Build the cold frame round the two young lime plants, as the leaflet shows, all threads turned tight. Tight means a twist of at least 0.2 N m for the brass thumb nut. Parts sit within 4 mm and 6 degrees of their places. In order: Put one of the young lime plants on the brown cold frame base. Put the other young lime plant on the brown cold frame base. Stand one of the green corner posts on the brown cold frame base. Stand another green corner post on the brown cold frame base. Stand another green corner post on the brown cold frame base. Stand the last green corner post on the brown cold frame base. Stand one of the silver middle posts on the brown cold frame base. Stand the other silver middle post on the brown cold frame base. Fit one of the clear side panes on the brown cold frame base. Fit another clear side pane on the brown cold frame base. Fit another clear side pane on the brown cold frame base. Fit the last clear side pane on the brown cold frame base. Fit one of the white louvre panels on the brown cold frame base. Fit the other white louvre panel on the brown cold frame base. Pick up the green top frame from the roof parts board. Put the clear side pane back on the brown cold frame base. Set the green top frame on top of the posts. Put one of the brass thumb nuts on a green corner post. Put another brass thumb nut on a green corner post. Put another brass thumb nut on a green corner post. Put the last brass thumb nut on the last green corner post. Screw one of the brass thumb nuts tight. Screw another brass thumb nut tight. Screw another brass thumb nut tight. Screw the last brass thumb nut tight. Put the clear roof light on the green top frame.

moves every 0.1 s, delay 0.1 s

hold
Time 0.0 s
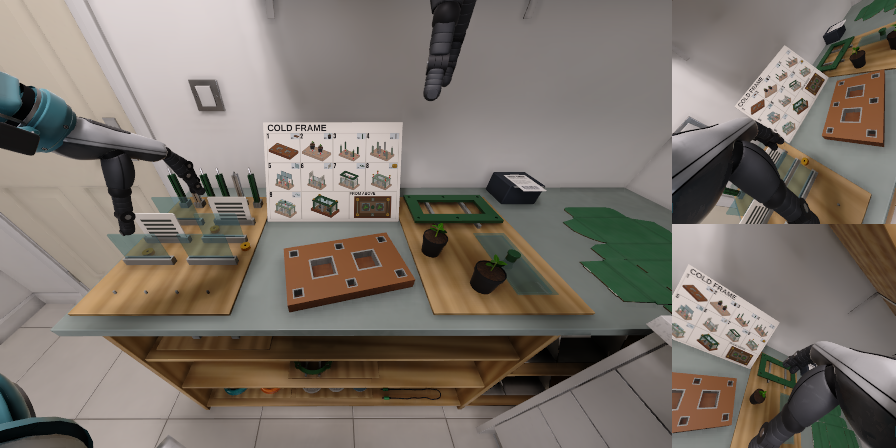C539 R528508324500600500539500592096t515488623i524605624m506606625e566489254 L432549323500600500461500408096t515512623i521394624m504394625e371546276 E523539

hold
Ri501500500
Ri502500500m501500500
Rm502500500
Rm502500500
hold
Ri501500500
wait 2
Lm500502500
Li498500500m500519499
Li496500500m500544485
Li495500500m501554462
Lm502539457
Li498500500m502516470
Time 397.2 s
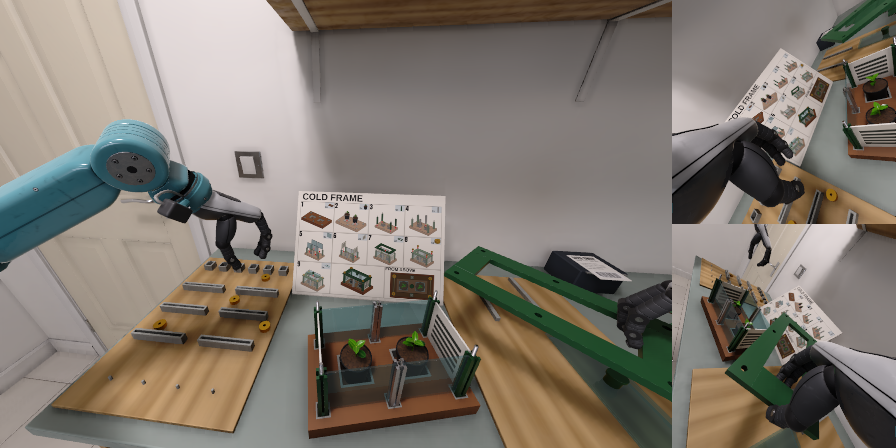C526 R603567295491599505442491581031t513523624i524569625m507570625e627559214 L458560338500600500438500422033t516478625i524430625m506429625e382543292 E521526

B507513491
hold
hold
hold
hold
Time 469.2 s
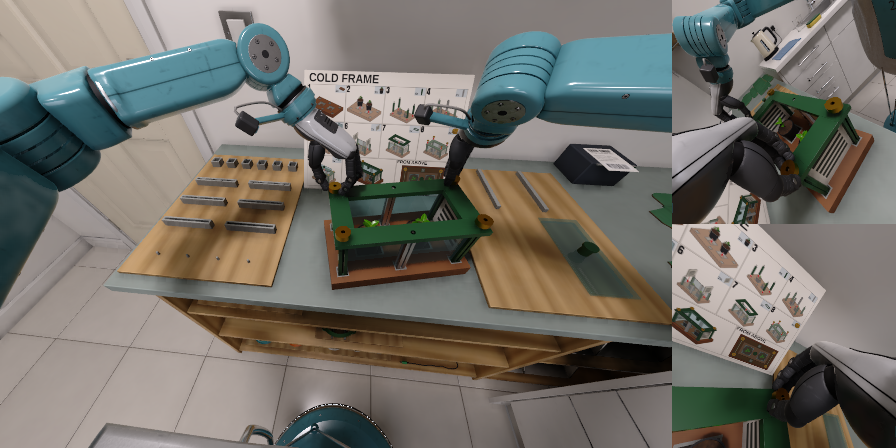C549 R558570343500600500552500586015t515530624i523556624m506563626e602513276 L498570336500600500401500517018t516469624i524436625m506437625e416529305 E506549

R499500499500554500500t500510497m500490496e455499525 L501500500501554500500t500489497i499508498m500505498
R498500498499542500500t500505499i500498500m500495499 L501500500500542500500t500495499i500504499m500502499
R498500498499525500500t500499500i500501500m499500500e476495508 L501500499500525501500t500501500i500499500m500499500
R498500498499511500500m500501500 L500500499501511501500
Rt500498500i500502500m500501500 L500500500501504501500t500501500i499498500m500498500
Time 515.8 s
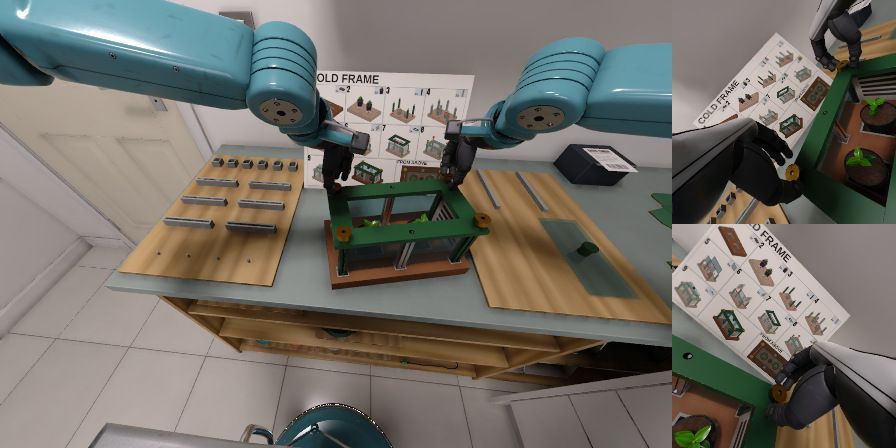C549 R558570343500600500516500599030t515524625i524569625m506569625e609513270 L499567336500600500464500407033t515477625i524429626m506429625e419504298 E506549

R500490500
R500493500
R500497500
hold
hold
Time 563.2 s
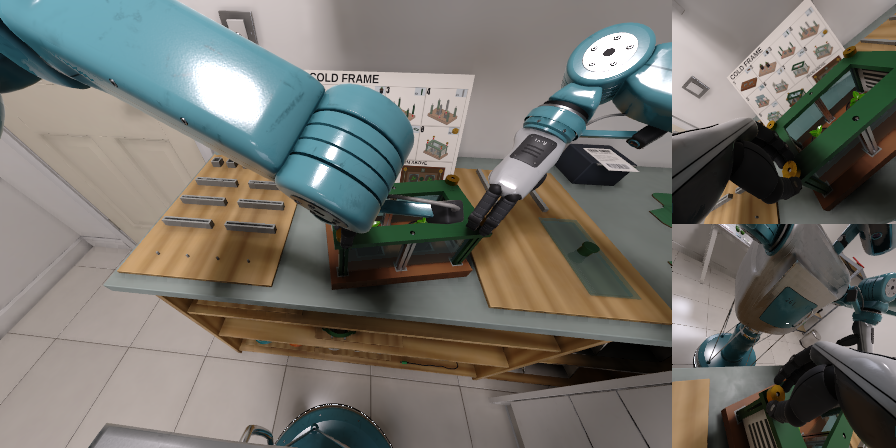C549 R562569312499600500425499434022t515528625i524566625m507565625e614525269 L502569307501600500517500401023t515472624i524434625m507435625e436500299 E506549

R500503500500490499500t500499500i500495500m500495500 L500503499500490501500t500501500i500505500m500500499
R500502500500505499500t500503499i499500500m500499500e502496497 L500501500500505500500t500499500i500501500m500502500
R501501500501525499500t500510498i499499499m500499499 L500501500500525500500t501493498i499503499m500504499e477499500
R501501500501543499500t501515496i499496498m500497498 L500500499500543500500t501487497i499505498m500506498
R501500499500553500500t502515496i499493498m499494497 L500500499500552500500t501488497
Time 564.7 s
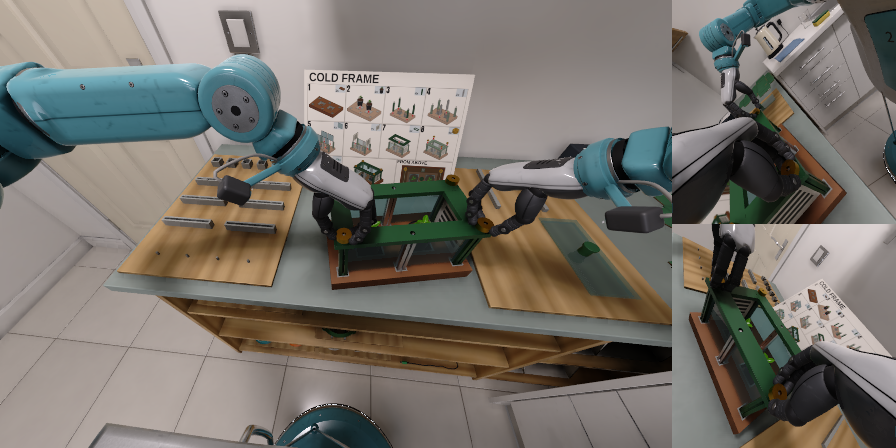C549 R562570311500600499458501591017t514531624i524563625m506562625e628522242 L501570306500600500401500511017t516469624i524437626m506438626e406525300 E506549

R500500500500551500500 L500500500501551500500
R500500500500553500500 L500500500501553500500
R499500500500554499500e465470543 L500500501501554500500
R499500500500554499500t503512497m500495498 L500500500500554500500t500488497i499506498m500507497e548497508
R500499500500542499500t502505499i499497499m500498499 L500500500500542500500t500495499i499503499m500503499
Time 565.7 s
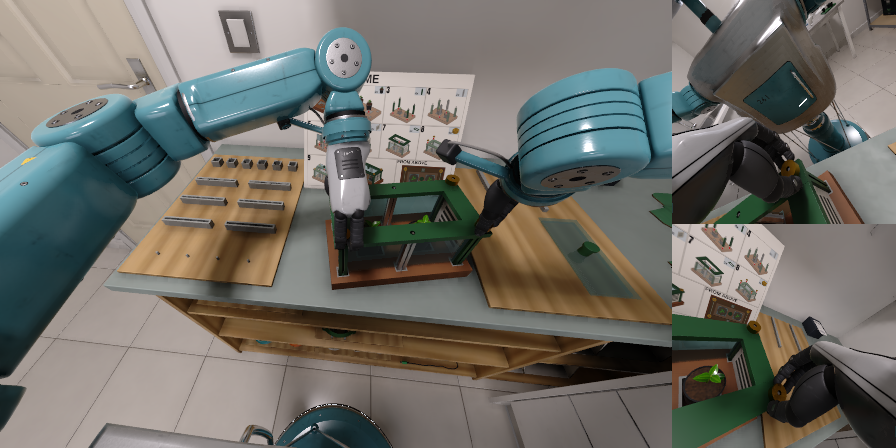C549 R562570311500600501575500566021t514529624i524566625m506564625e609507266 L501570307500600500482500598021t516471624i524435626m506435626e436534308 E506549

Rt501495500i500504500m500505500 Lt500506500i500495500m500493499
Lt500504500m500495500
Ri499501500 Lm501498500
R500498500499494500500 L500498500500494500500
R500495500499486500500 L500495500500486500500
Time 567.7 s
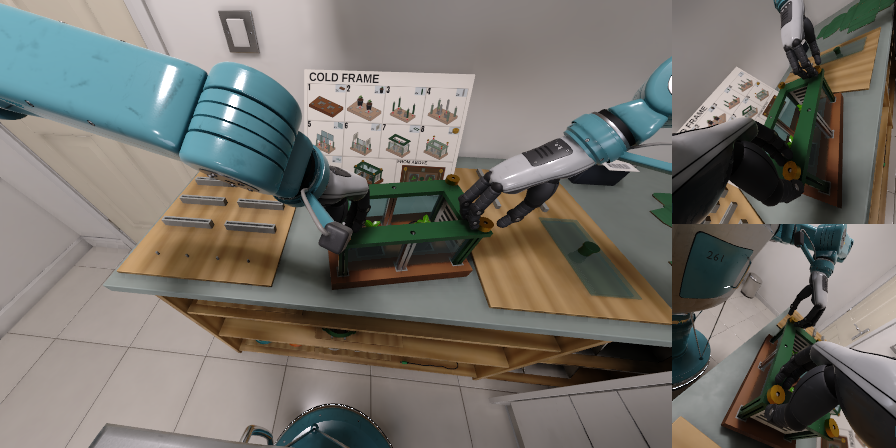C549 R562568311500600500400500502031t515524624i524570625m507571625e625524253 L501568306500600500446500416030t516475624i524431626m507431625e414509298 E506549

R499502500500450500500t500504500i500495500m500496500e474498538 L501502500500449500500t500496500i500505500m500505500e552482502
R499503500500455499500t500504500i500495500m500496500 L500502500500454501500t500497500i500504500m500505500
R499503500500465499500i500495500m500496500 L500503500500465501500t500496500i500505500m500505500
R500504500500480499500t500499500i500495500m500496500 L500504500500480501500t500501500i500505500m499500500
R500502500500496499500i500500499m500496501 L500503500500496500500t500497499i500501500m500502499
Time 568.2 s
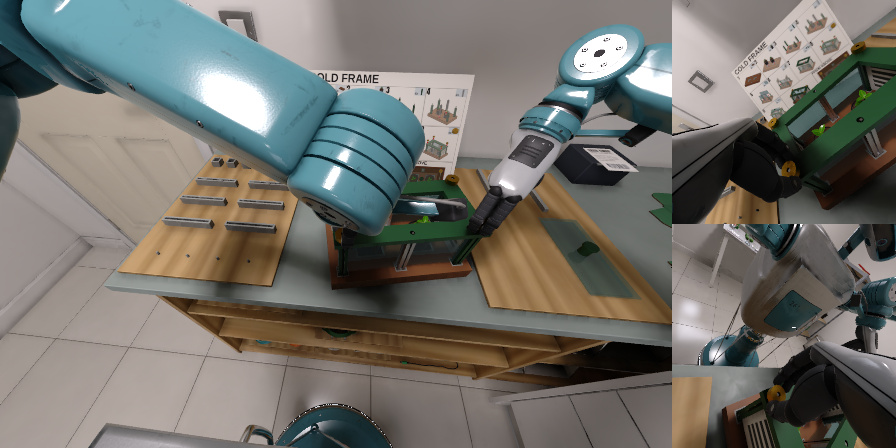C549 R562570312499600500427499432021t515528624i524564626m507565625e613525270 L502570307500600500519500402020t515471625i524437626m507436626e437502299 E506549

R500501500500513499500i500501500m500496501 L500501499499512500500t501491498i499502499m500505498
R500501500501532499500t501506499i500497500m500500499e519498477 L500501499499532500500t501486496i499503498m500506497e469503500
R501500500501546500500t501512498i499493499m499498498 L500501499500546500500i499505498
R501499499500552500500t502516496i499492498m499496497 L499500499500552500500t500487496i499506498m499507498
R501500499500553501500i499492497m500495498e525499459 L499500500500553499500t500487496
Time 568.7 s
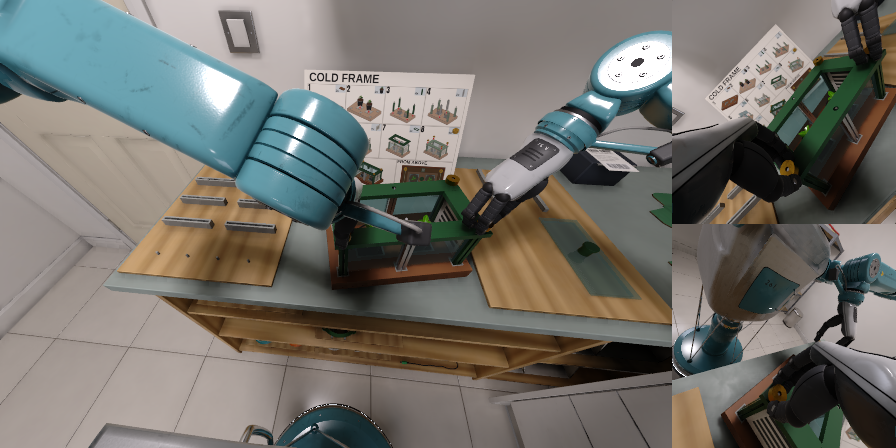C549 R562570312501600500404501473018t514529624i524562626m506563625e619525264 L502570306500600500473500404017t516469624i523437625m506436625e428503299 E506549

R500500499500553501500t504515496i499491497m500494498 L499500500500553499500i499507498
R500500499500552501500t504514496e511501477 L499500500500551499500t499487496e463520494
R500499499500548501500 L500500500500548499500
R500499498501545501500e507494476 L500500501500545499500
R500500498501544500500 L500499501500543500500e496530507
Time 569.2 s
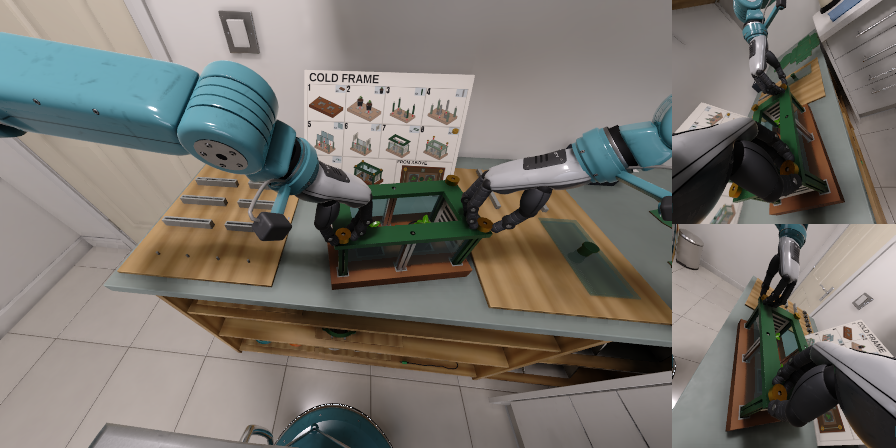C549 R562570312500600499419501559017t514530624i525562626m506563625e628526246 L501570306500600500407500463017t517469624i523438625m506437625e407515298 E506549

R500500499500544500500 L500499501501543500500e505544513
R500500499500546500500 L500500501500545500500
R499500499500548500500 L500500501500548500500
R499500499501550500500e483475525 L500500501500551500500t497487496
R499500499501552500500t506514496i497490497m500492497 L500500501500552500500
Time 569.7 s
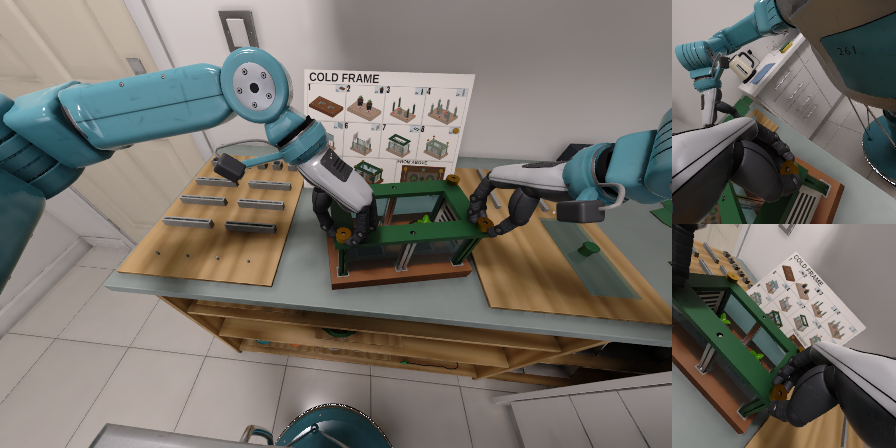C549 R562570311500600499489501599017t513530624i525562626m506563625e627520245 L501570306500600500409500542017t517469624i523437625m506437625e411531303 E506549

R500500499500553500500 L500500500501553500500
R500500499500553500500e462475542 L500500500501553500500e548499509
R499500499500546499500t504508498i499495498m499496498 L500500500501546501500t498493498i500504499m500504498
R499499499500530499500t500501500i500499500m500499500 L500500500501530501500t500499500i500501500m500501500
R500500498500516499500t498499500i500502500m499500500 L500500500501515501500t500501500i500499500m500499500
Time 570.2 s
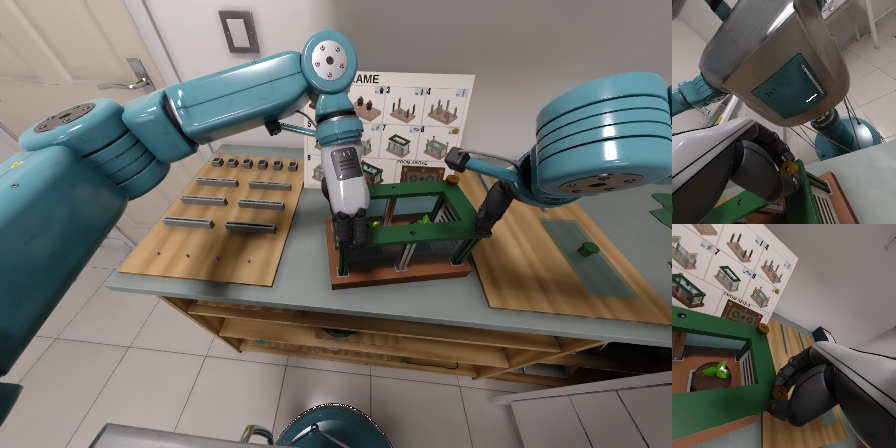C549 R561570312499600500568500573018t515531624i524562625m507565625e612507264 L501570307501600499474501597017t518469624i524437625m505437625e432535308 E506549

Rt499498500i500503500m500500499 Lt499502500i500499500m500498500
Rt499497500i500502500m500501499 Lt498502500i500498500m500498500
Rt500497500i500502500m500501500 Lt498503500i500497500m500497500
Rt501495500i500507500m500504500 Lt498506500i500495500m500494500
Ri499507499m500504500 Lt498506500m501495500
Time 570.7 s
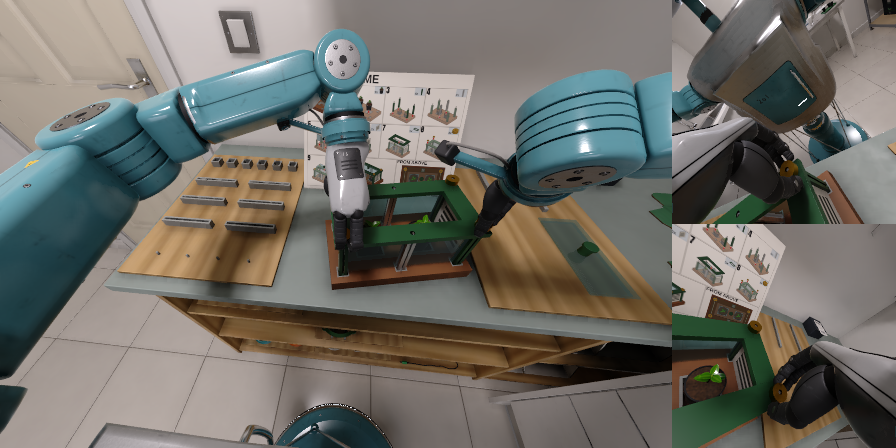C549 R562570311500600500574500567024t513528624i525566626m507567625e608506267 L501570307500600500482500598023t517472624i524434625m505434626e436535308 E506549

Ri499504499 Lm501498500
R500497500500497500500t501498500 L500497500500498500500i500498500m501499500
R500490500500490500500i500499500 L500490500500490500500i500499500e493492500
R501487500500478500500 L500487500500478500500e480490498
R501492500500462500500 L500492499500462500500e465493496
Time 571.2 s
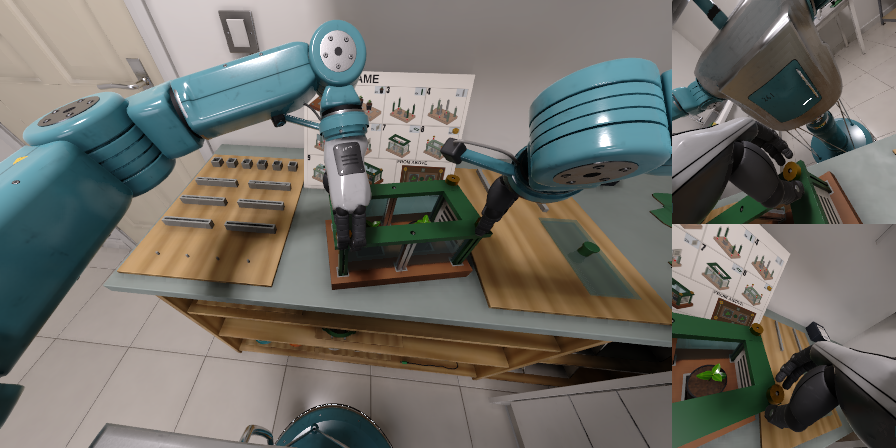C549 R562568311500600500567500574033t515523624i524571625m507571625e610506265 L501568307500600500472500596034t515478624i524429625m507429626e435533308 E506549

R500497500500451500500 L500497499500451500500e454495492
R500500500500446500500 L500500500499446500500
R501500500500446500500 L499500500499446499500e457489486
R501500500500448500500 L499500499500448499500
R501500500500450501500e512517479 L500499499500450499500e472475484
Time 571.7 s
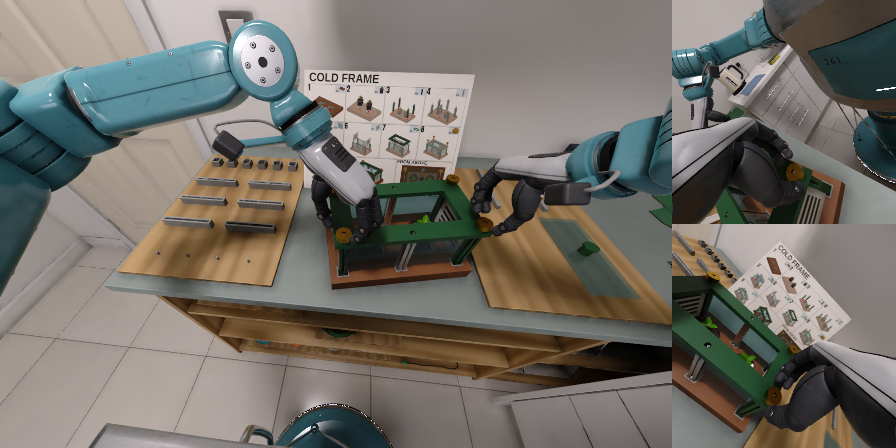C549 R562566311501600500485501599033t515523624i524571625m507571625e625517247 L501567307499600500408499538034t515478624i524429625m507429626e414529304 E506549

R501500501500452501500 L501500499500453499500e481466484
R501499501500454501500 L500500499499454499500
R500500501500455500500e499512512 L500500499499455499500
R500501501501454500500 L500500500499455500500
R500501501500452500500 L501500500499453500500
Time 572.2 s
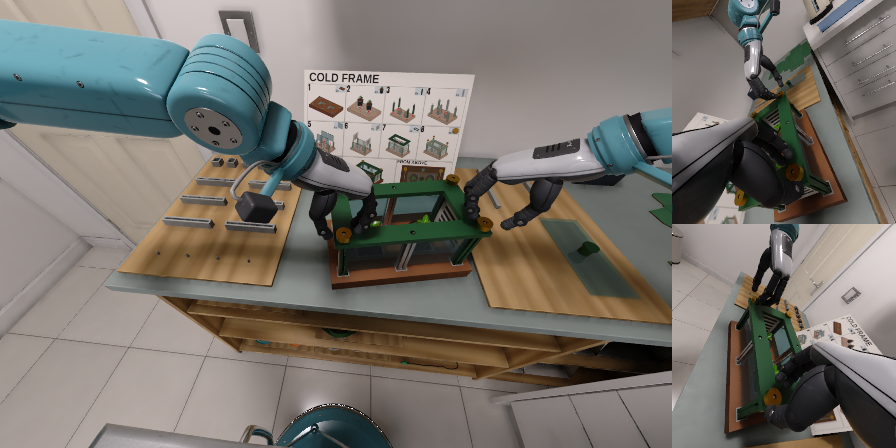C549 R562566311500600500416501554033t515523624i524571625m507571625e628523244 L501566306500600500410500456034t515478624i524429625m507429626e406513297 E506549

R500500501500449500500 L501499500500449500500
R500500500500447500500e480499538 L501500500500446500500
R500501500500446500500 L501500501500445500500
R499501500500445500500 L501500500500445500500
R499501500500445499500e467496540 L500501500500445501500
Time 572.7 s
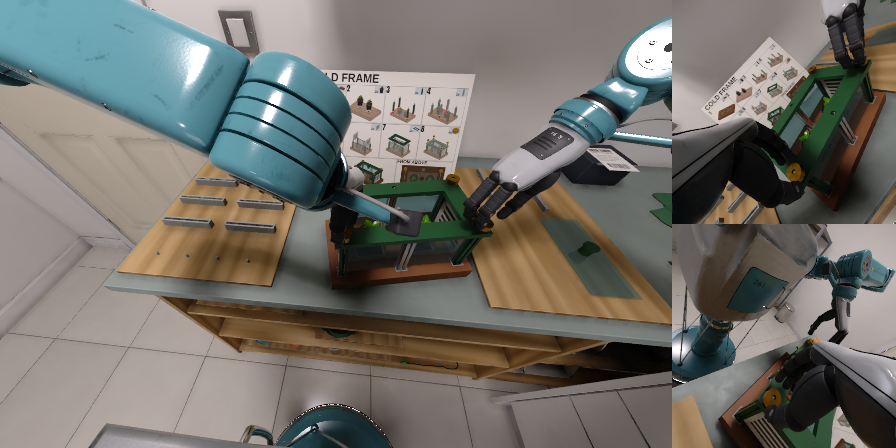C549 R562566311499600500407499463033t515523624i524571625m507571625e620525261 L502566306500600500482500402034t515478624i524429625m507429626e424501297 E506549

R499500501500454499500e470491531 L500501500500453501500
R500499500500474499500 L500500499500473501500
hold
R500500500501499499500
hold
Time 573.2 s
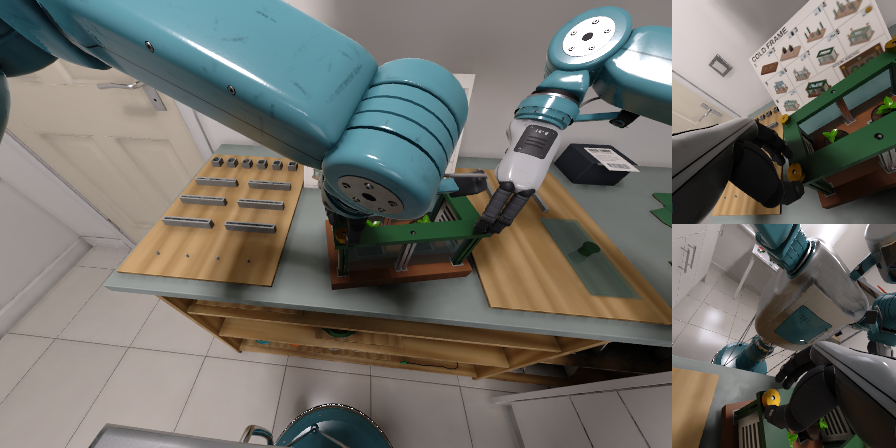C549 R562566311499600500438499421033t515523624i524571625m507571625e609524274 L501566306500600500535500406034t515478624i524429625m507429626e442497297 E506549

hold
hold
hold
L501500499
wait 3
R501506501 L501506500
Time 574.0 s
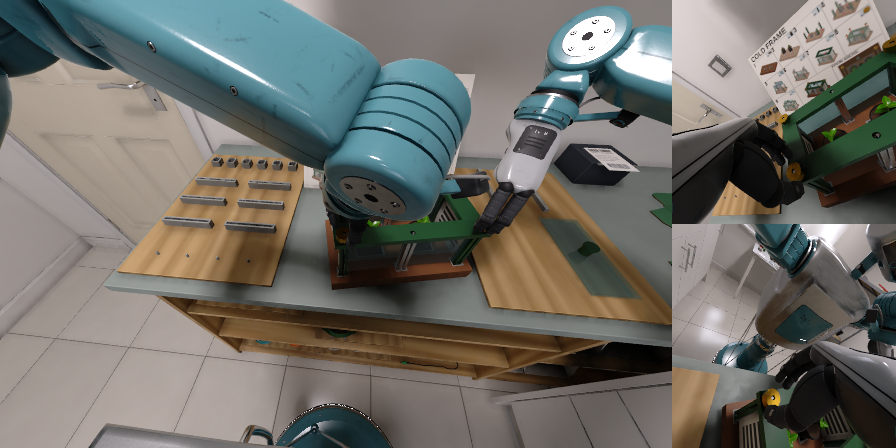C549 R562566311500600500438500421033t515523624i524571625m507571625e609524274 L502566306500600500535500406034t515478624i524429625m507429626e443497297 E506549

R501511501t501502501i500499501m500497500 L501511500t500498500i500503500m500504500
R501511501t501504501i500496501m500495500 L501511500t500496500i500505500m500506500
R500506501t500505500i500495500m500495500 L500507501t500496500i500505500m500506500
Rt500506500i500493500m500495500 L500503500t500496501i500505500m500506500
Rt500506500i500493500m500495500 Lt500497500i500505500m500506500
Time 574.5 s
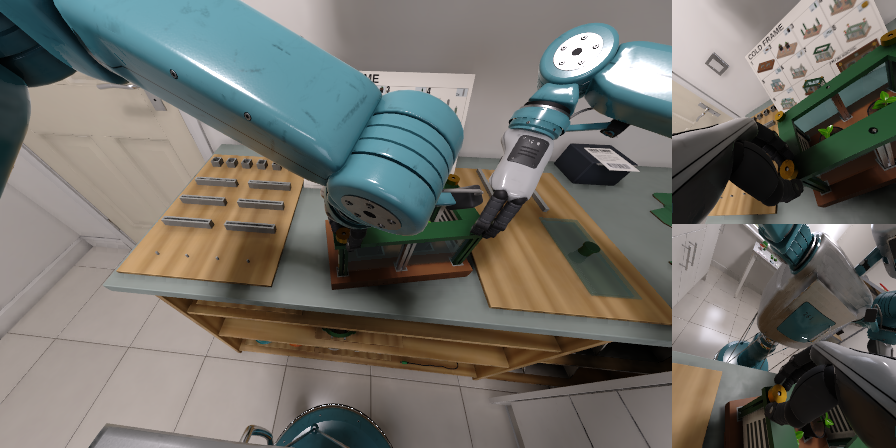C549 R562570312500600500438500421026t515526625i524567626m507567625e610526274 L502570306500600500535500406026t516475624i524434625m507434626e444499298 E506549

Rt500505500i500494500m500495500 Lt500496500i500506500m500501500
R500500500500502500500t500505499i499496499m499497499 L500501499499503500500t499495500i500506500
R500501500500515500500t501517494i498492496m499493496 L500501499499516500500t500495499i499503499m500504499
R500501500500530500500t503527489i498487495m499488494e518499481 L500502499499530499500t501484495i498508497m499510496
R500500500500538500500t504529488i498485495m499486494 L500502498500538499500t502474490i498514495m499515494
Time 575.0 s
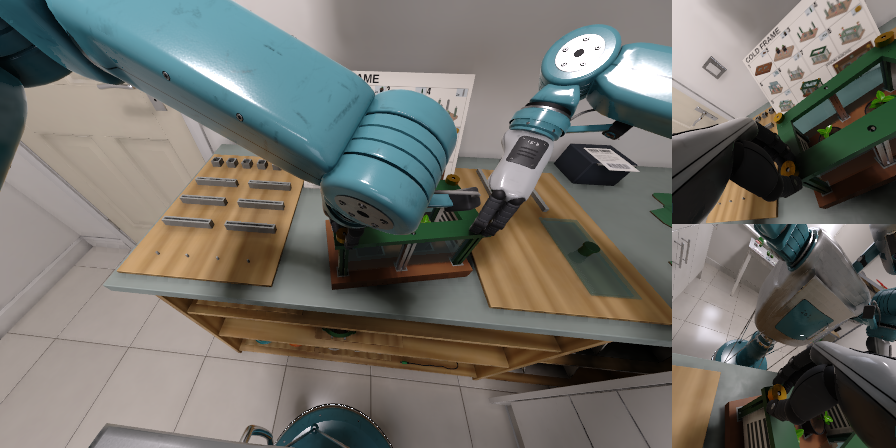C549 R562570312500600500432500427018t515530625i524563626m506563625e611526273 L502570307499600500527500404020t516471625i524438626m507436626e442499298 E506549

R500499500500539500500t506529488i497485495 L500501498500540499500t501472488i498516494m499515493e462507500
R500499500500539501500 L501501499500540500500m499514494
R500499500500536501500 L501501499500537500500t498474489
R499499500500523501500t509528488e512498480 L501500499499524500500
L501500499499510500500t496475490m501512494
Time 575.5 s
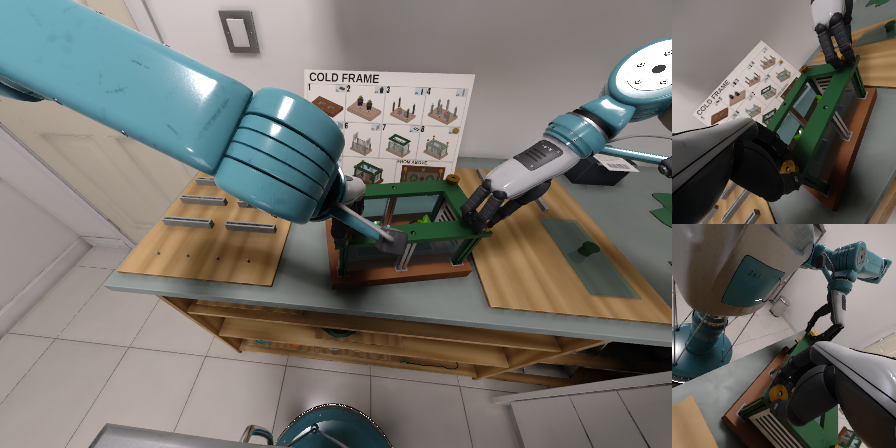C549 R562570312500600500402500480015t511532624i525561625m505562625e622526259 L502570307500600501466501406015t520469624i524439625m505439625e422504299 E506549

R500499501501502500500
hold
Lt495475489
R500499501500507500500t511528488 L501500499499508499500
R500499501500519500500 L501500498499520499500t494475489
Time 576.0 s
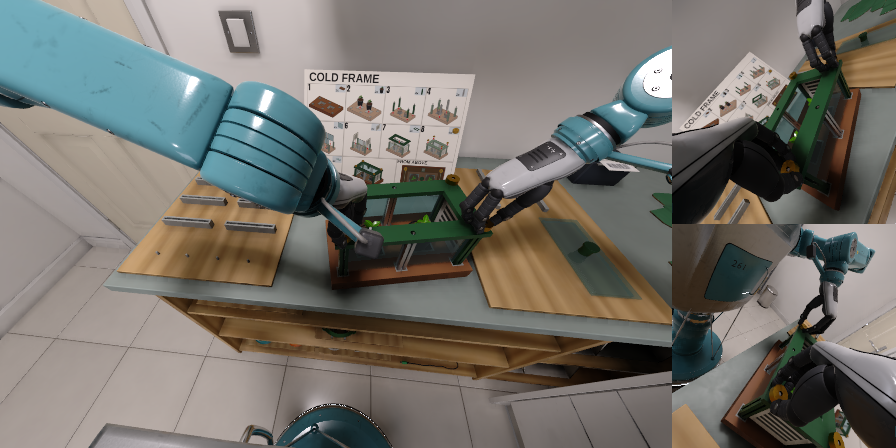C549 R562570312500600500400500494015t511532624i524561625m505562625e623526256 L502570307500600500454500411015t520469624i524439625m505440625e420505298 E506549

R499499500500527500500 L501500498500528500500
R500499500500530500500 L501500498500531500500e477512497
R500499500500524500500 L501500498500526499500t494475490m501511495
R500499501500513500500 L501500498500514499500
R500499501t512529488i497485494
